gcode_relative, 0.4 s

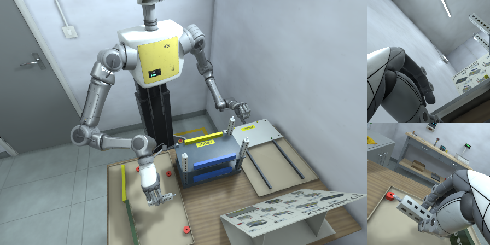R 648 -288 98, 37 2 -93, 87 -37 33, 15, tips 16 39 136, 27 70 137, 8 70 138, -11 44 72. L 449 387 45, 95 -19 -26, -25 5 -97, 15, tips 12 -8 134, 21 -39 116, 5 -41 113, -11 -41 115. Base. Camera 1000 -354 871, -62 34 -71, 50 87 -2

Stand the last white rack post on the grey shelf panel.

T1 G91 G1 X-26.0 Y22.3 Z22.0 A7.0 B-14.4 C-2.8 S0.5
T2 G91 G1 X0.0 Y0.0 Z0.0 A0.0 B0.0 C0.0 S15.0
